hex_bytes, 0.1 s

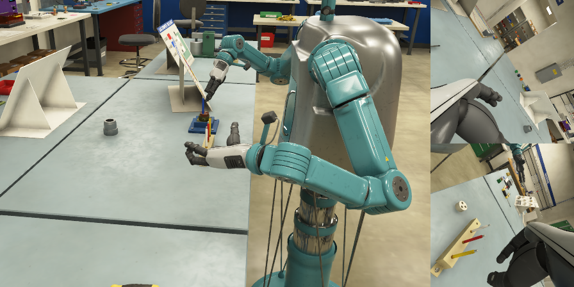R -13 454 1422, -39 92 -3, -21 -12 -97, 8, tips 15 29 125, 15 64 125, 6 42 72. L 1 370 864, -27 -5 96, 89 -38 24, 96, tips 15 12 123, 21 -106 124, 4 -106 125. Base. Camera 619, 1 41 91, 100 -2 0

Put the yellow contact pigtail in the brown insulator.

85986A8747D78177B8E8680080080080080080080180B813800800800800800800000800800800800800800800800800800800800
